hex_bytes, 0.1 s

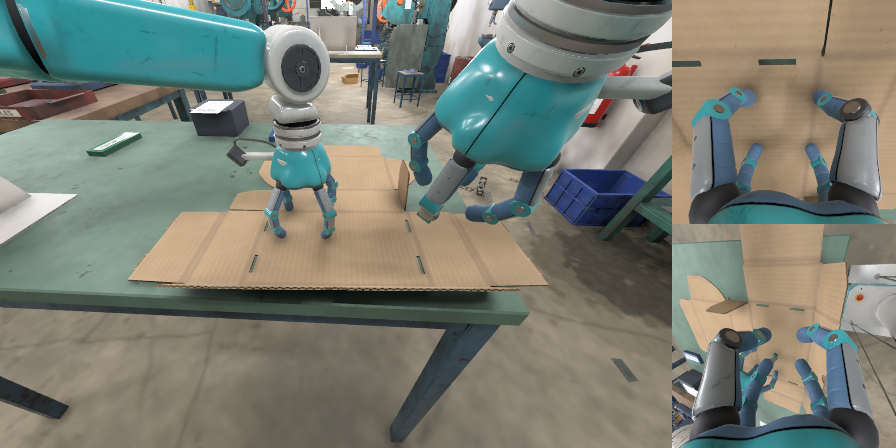R 110 130 203, 0 92 38, -72 26 -65, 42, tips 0 -27 123, 27 0 123, 0 28 123, -27 0 123. L -49 254 320, 0 100 0, -69 0 73, 82, tips 0 48 124, 47 0 123, 0 -47 123, -47 0 123. Base. Head 0 40. Camera 269, 0 64 77, 100 0 0

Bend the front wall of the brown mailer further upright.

83E91F85D800800800AB28008008008008008008008008008008008008008008008008008004FE8008008008008008008007F280A800800800800800800800800
